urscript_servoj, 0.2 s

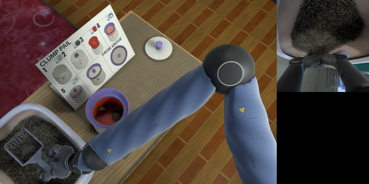R joints 126 18 -125 117 -29 -17 50, 787 140 151, 53 46 -71, -69 72 -6, 0, tips 0 -4 166, 15 -27 117, -15 31 178. Torso joints 531. Base. Camera 444 -29 1173, 30 -26 -92, -65 -76 0
servoj([2.1976, 0.3060, -2.1894, 2.0391, -0.5120, -0.2911, 0.8786])
rq_move(255)
set_thumb([0.000, -0.004, 0.166])
set_index([0.015, -0.027, 0.117])
set_middle([-0.015, 0.031, 0.178])
set_torso([0.531])
set_base([0.000, 0.000, 0.0000])

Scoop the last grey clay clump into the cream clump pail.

servoj([2.1972, 0.2914, -2.1765, 2.0275, -0.5283, -0.2569, 0.9035])
set_thumb([0.000, 0.003, 0.162])
set_index([0.015, -0.027, 0.116])
set_middle([-0.015, 0.015, 0.173])
set_base([0.000, -0.001, -0.0029])
